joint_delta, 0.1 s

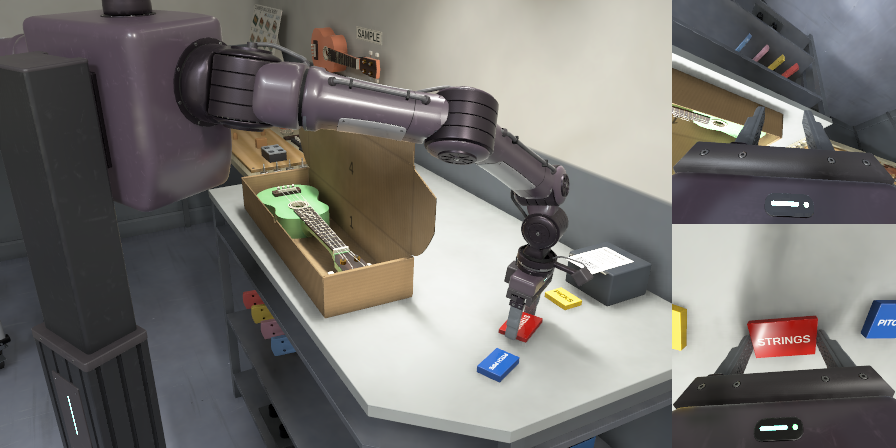R joints 75 58 -113 56 -55 18 2, 480 -502 16, 0 10 -99, -100 -2 0, 84. L joints 87 112 -110 139 -46 -26 105, 347 361 174, 47 0 -88, -1 100 0, 50. Torso joints 805. Base. Camera -515 -849 683, 71 57 -41, 62 -79 -2

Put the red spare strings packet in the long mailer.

R553542509556447478494498 L500502500501501500499500 B500500500
